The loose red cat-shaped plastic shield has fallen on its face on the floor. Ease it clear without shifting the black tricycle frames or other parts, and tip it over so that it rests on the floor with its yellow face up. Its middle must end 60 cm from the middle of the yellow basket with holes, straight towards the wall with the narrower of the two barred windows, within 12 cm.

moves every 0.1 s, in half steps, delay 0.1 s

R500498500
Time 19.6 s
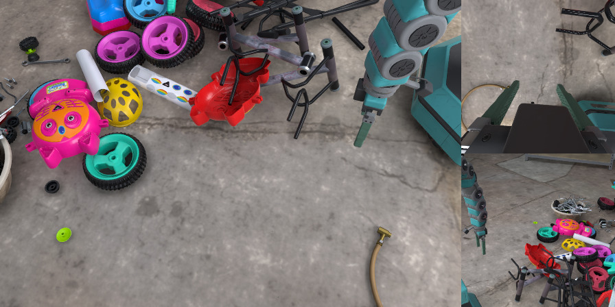C559 R568689377501600500534500594080e588560380

R496498499
R491502494499498504500
R483506485496494507500
R471508476495488509500
R459512468494484513500e490520485
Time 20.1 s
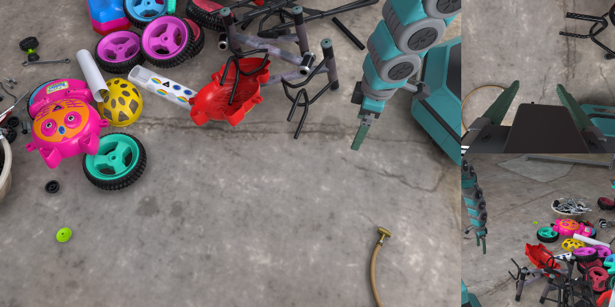C559 R565690375497600499531502595080e588561380

R448516461493480519500e488526482
R437518456494478523500e484530483
R429520456495476528500e482534483
R420520458498474531500e480540480
R413518462501472533500e479544478
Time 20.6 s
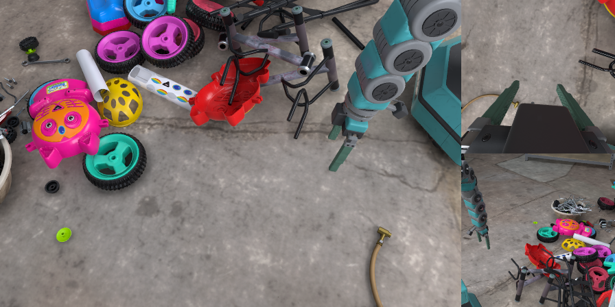C559 R548695364479598492510510599080e584568375

R408516465507472537500e481548478
R406514479512472540500e481552476
R398514494521472545500e480558476
R406514502526476542500e479560478
R416510519533480538500e484558475
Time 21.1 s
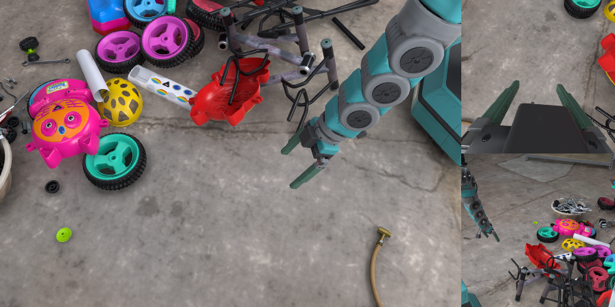C559 R523700358451587494482497598080e579579369

R423506531540482536500e486560474
R435506543545486533500e489566472
R448506556550490528500
R460502564554492523500
R471502569555496519500
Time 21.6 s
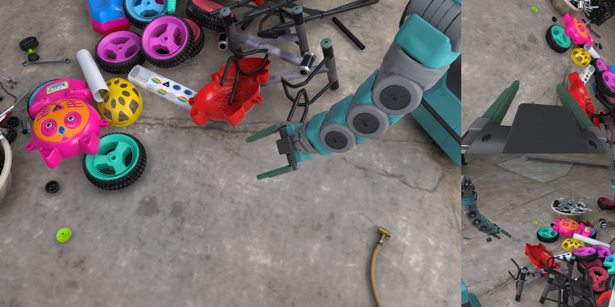C559 R504702369429569517475453585080e575594363

R481496570554498514500
R494496571554500508500
R502498569551504503500
R509496560545504502500
R510494554539504500500
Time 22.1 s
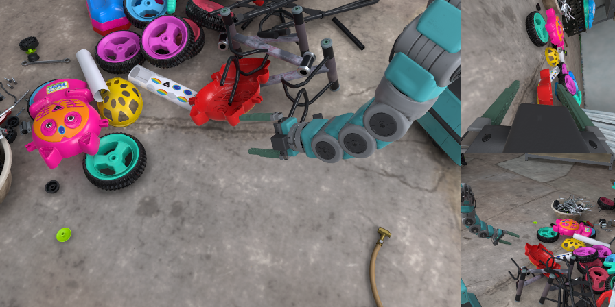C559 R501702386425549544478418553080e574608359

R513496545533506499500
R511494536527506499500
R508494523519504499500
R505494514511502499500
hold
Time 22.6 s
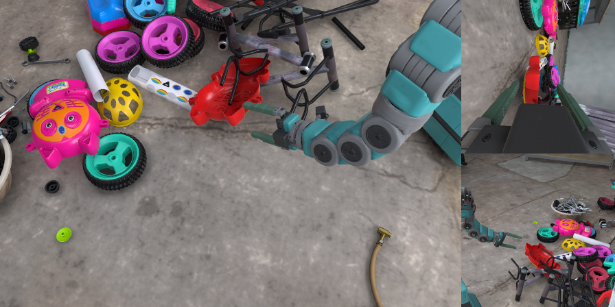C559 R503701395428539557477408533080e574615357

hold
hold
R484520512502500501500
R465538524
R455546536
R450542539500498500500
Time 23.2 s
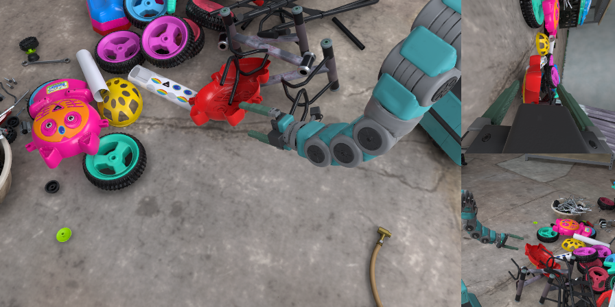C559 R500705398428538558477408531080e571620359

R448532538
R457526536
R469516525
R479506515
R492502508
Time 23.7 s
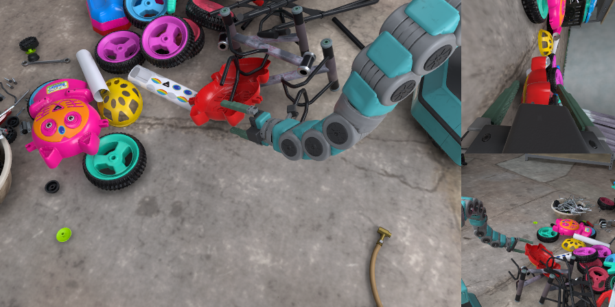C559 R488713408428538558477408531080e563630368

hold
hold
R500498500500500500460
R500498500500500500460
R500500500500500500460
hold
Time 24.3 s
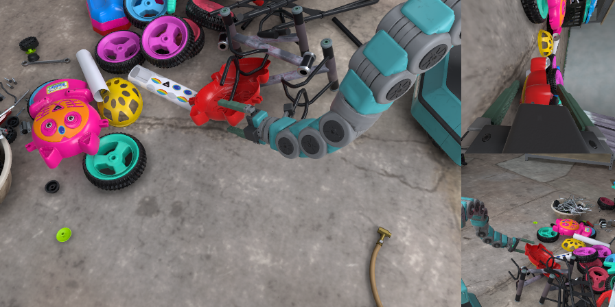C559 R487714409428538558477408531080e562631369

R502498501500500500460
R502498501500500500460
R500498500500500500460
R500498500500500500460
R500496500500500500460
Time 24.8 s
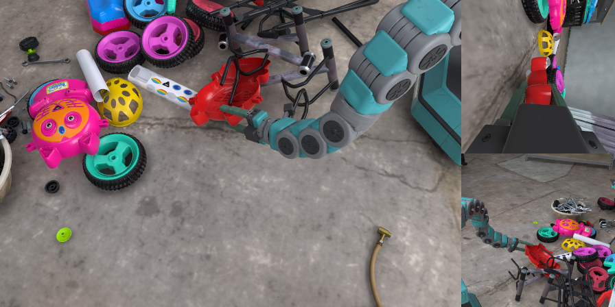C559 R487714409428538558476408531042e562631369

R500496500500500500490
R500498500499500502490
R502498501501500502490
hold
R500498500500500500500
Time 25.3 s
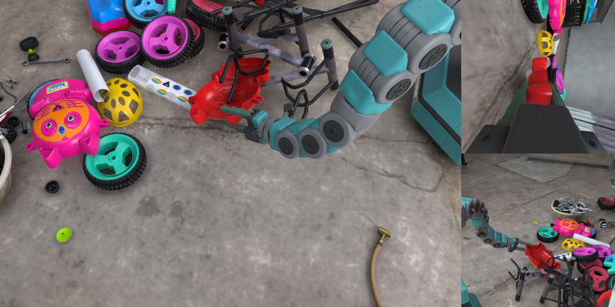C559 R487714409428538558477408531041e562631369

hold
hold
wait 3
R502496501
hold
R500496500
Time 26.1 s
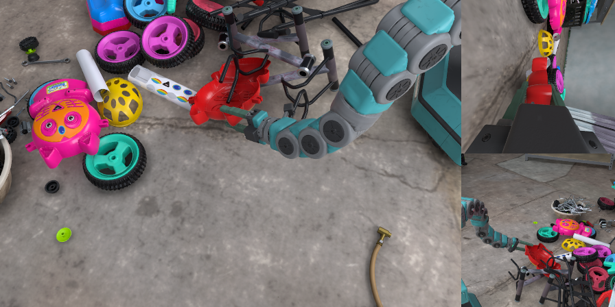C559 R487714409428538558477408531041e562631370

hold
hold
R510488494498494491500
R518480488494486484500
R522478489493484486500
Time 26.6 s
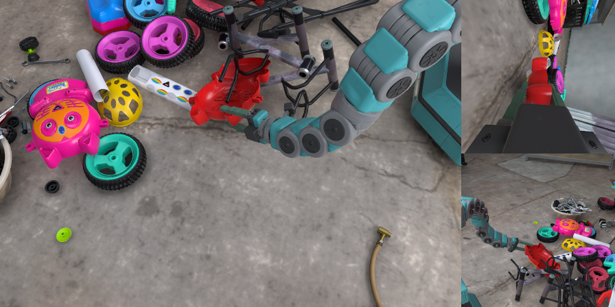C559 R488713408428540556474409531041e562628370

R529482493497486489500
R540474496495486497500
R552468499493486504500
R554462506489492510500
R547460509487496509500
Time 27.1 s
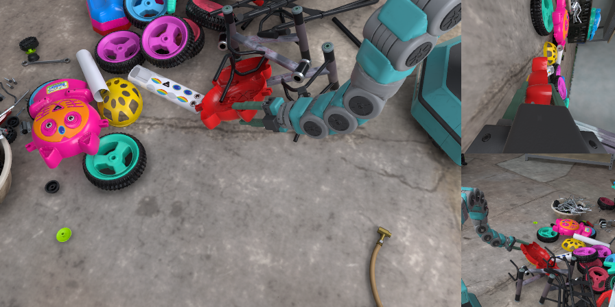C559 R497707406421547540465413534041e567614374

R529474508495500505500
hold
hold
hold
R500496500504498501500
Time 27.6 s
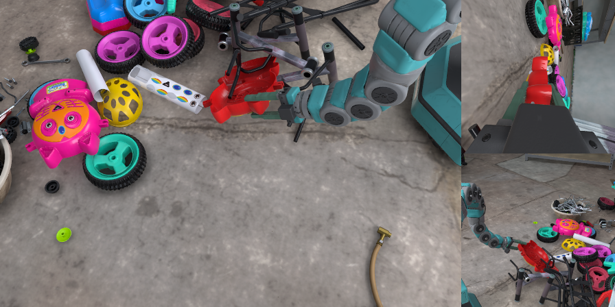C559 R504702407419546535468414539041e571610375

hold
R499492496505500505500
R499488487501502513500
R494486476497506518500
R486488467495510517500
R479486463493512517500
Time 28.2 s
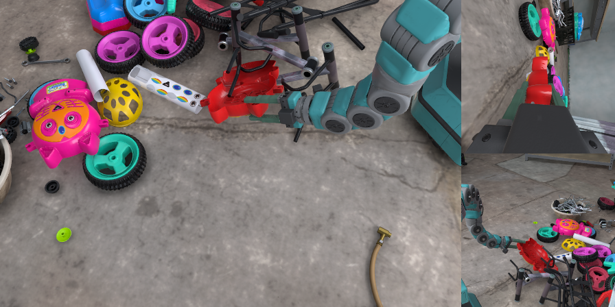C559 R502701403416539538478412542041e572612371

R474480466490512516500
R466472466486512515500
R461468467484510512500
R459468468486512513500
R457472468489512511500
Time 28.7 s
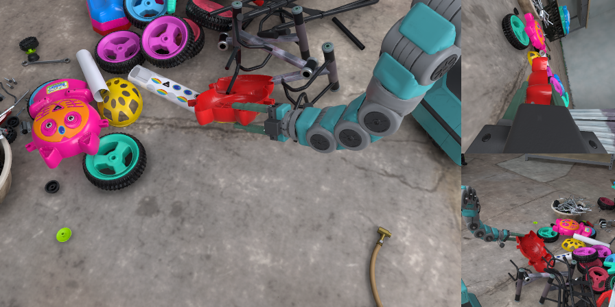C559 R493694394417534545495416554041e571613364

R461476467491510510500
R464474465492508508500
R469476463492506506500
R473476462494502507500
R479480461495498505500
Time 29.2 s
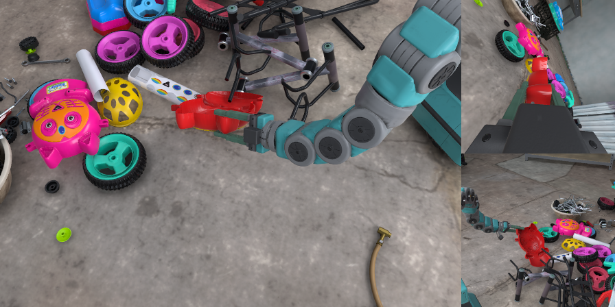C559 R483689384419534548506423563041e569611359

R480482459493498502500
R478482457495498505500
R479482455497500505500
R479482453495502505500
R476484450494504507500
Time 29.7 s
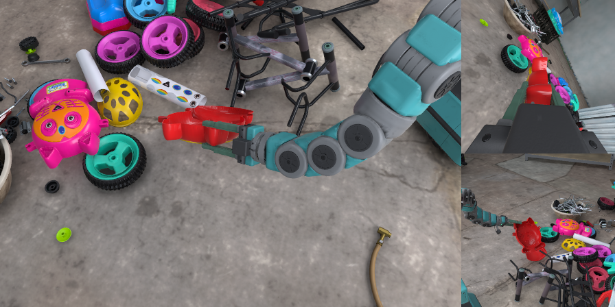C559 R476685373418534546509427568041e569611354

R481488462496504507500
R493492481
hold
hold
hold
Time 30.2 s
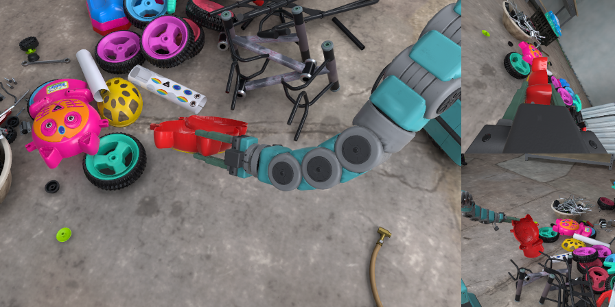C559 R473683367418533547512430570041e570614349

R503476490488504507500
R505454481473506516500
R510436472463508521500
R511432468458508526500
R511436466453508527500
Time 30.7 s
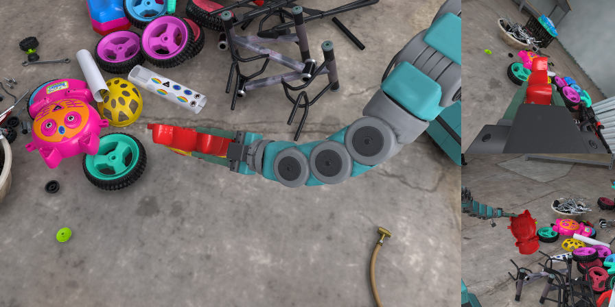C559 R475673362416532544523449583041e571607349

R509442467452508526500
R510454470452510526500
R510468472452510524500
R510480470450508524500
R508492471450506524500
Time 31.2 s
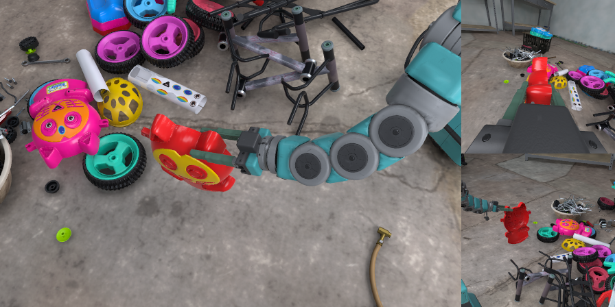C559 R477662353412530536537498593041e576596347

R507508473451506522500
R507522473449506520500
R509536473447506519500
R508548477447506519500
R508562479448506517500
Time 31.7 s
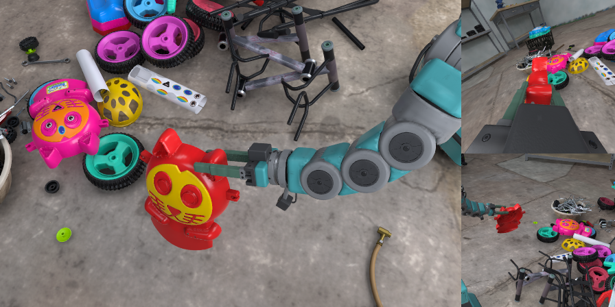C559 R479668345408527527537549579041e578599345

R508574477446506515500
R506582477446504515500
R506590479446504515500
R508598479444504514500
R507602481445502512500
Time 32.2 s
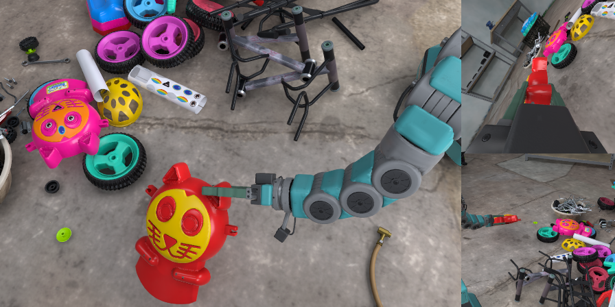C559 R480690339405524520530585542041e578619342

R507610483447502511500
R504610485450502509500
R506598487457500507500
R505580491467498508500
R503560497476500504500e504580516
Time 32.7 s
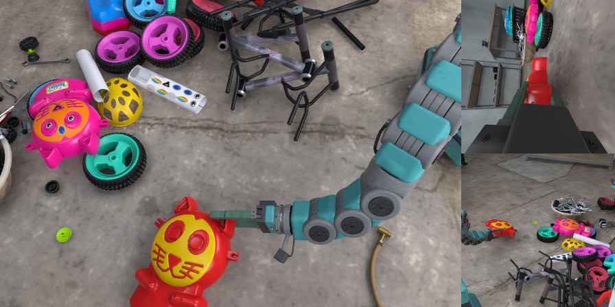C559 R482719335403523512523597499041e578649346

R501538496482500504500e505556512
R501522498e506536508
R498512499496500501500
R500504500
hold
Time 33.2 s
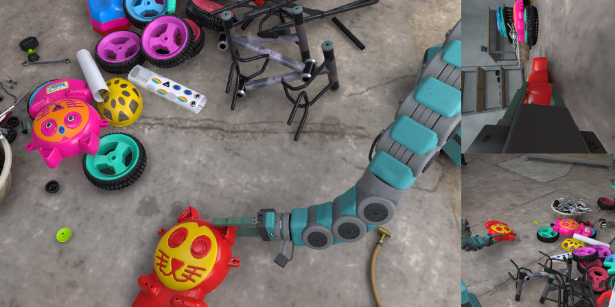C559 R482728334403522510521597489041e579661348

hold
hold
R500498500498500501533
hold
hold
R500496500
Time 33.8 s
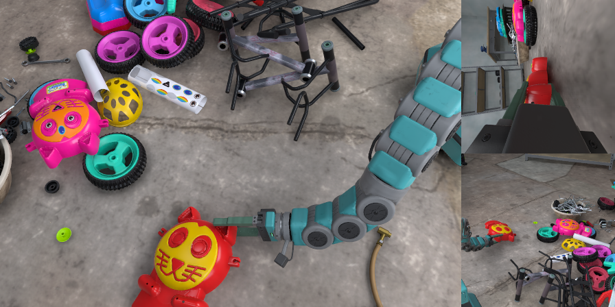C559 R482728334403522509521597488044e579662348

hold
hold
hold
hold
R500498500500500492500
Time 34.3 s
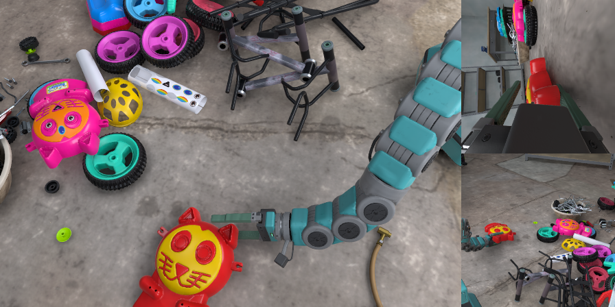C559 R482728334403522509521597488074e579662348

R501500502498500477500
R507500504497500466500
R517502507497500464500
R531508508496500462500
R542502507495500464500
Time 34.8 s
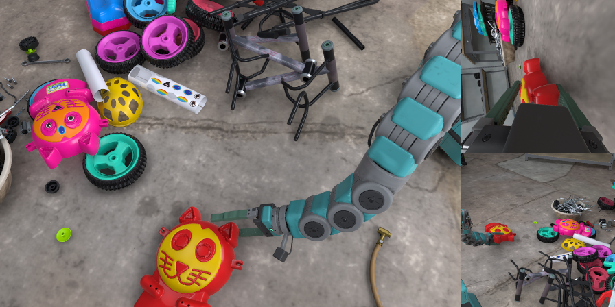C559 R484729335411544509543589486074e575648348

R558502507496500468500
R566498507498502475500
R568486508499502479506
R562460500499500481500
R550438499499500481500
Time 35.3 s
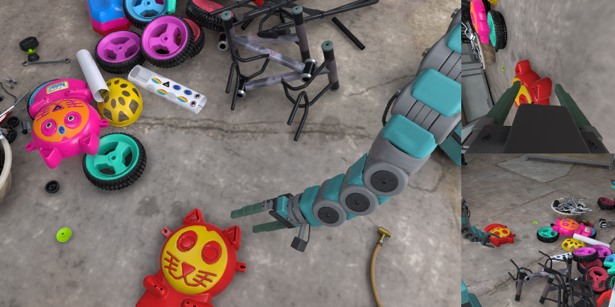C559 R500728337423564507562576484074e576629347

R533414499500502484500
R519406499500502485500
R509414498499502487500
R502436501501502490500
R502470501
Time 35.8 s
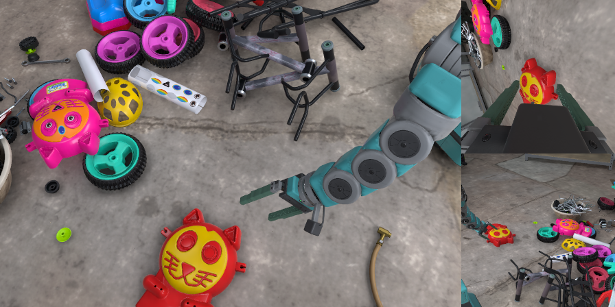C559 R506706337432573506571568483080e579602347

hold
hold
hold
hold
hold
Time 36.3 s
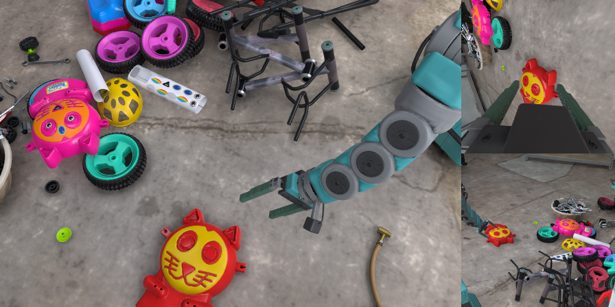C559 R506704336433574507572567483080e579599348

hold
hold
hold
hold
hold
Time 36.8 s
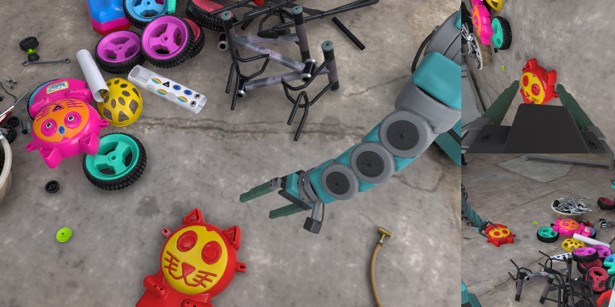C559 R506704336433574507572567483080e579598348

done
